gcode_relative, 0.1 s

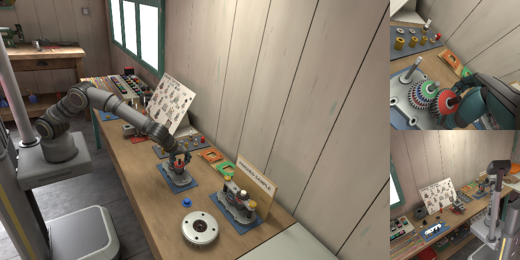R 501 -350 89, -1 -2 -100, 100 -2 -1, 50, tips 13 7 105, 20 70 105, 5 70 105. Base. Camera 106 -1024 726, 49 71 -51, 85 -52 8

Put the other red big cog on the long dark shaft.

G91 G1 X-0.3 Y0.3 Z4.9 A0.0 B0.0 C0.0 S52.7
M100 (thumb) 0.0 -1.0 0.0
M100 (index) 0.0 0.9 0.0
